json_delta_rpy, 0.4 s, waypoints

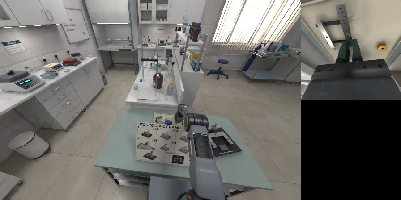R 678 -10 57, 10 0 -99, -99 -3 -10, 13. Base. Camera 25 178 830, 77 10 -63, 13 -99 0

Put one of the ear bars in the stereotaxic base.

{"arm": {"position": {"x": -85.5, "y": -103.9, "z": 45.1}, "rotation": {"roll": -0.5, "pitch": 2.3, "yaw": 5.6}, "grip": 0.00}}
